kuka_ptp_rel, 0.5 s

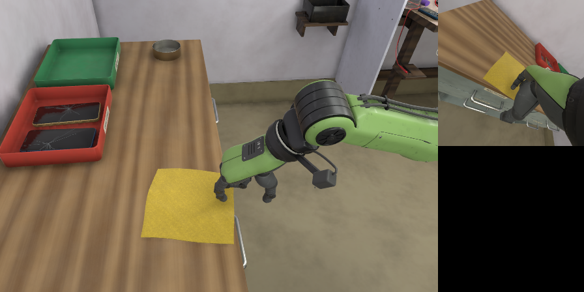R joints 6 14 104 -79 10, 497 -271 32, -10 -13 -99, 98 -19 -8, 41, tips 15 8 125, 15 85 126, 6 44 74, -10 40 66. Torso joints 769. Camera 601 95 507, -11 -72 -68, -99 13 2

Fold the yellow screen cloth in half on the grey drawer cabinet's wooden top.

PTP_REL {A1 -0.18, A2 -0.16, A3 -1.71, A4 1.90, A5 0.03}
